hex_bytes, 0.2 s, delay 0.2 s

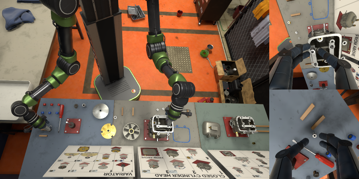R -520 1030 190, 0 100 0, -74 0 67, 25, tips 0 -22 145, 12 20 147, -12 20 147. L 222 829 205, 0 100 0, -26 0 -97, 19, tips 0 19 146, 12 -17 147, -12 -17 146. Base. Camera 1080, 4 91 41, 100 -4 0

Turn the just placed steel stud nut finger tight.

800800800800800800CAC800800800800800800800800800800800800800800800ED78007BF80180084B7FF8008477F7800800800
